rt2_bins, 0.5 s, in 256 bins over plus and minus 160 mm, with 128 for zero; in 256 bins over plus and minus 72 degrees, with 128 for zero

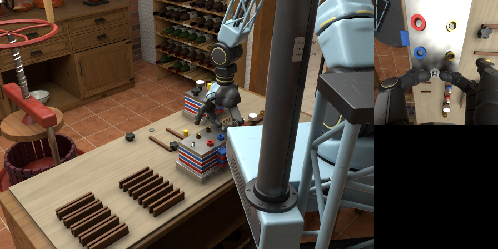R 572 157 131, -1 0 -100, 80 60 -1, 17, tips 0 -23 158, 30 101 173, 0 17 160, -30 100 173. Base. Camera -529 393 810, 86 -8 -51, -10 -99 -1

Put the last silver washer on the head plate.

0 128 128 156 128 128 128 200 128 123 128 128 146 116 128 135 128 128 145 117 128 128 128
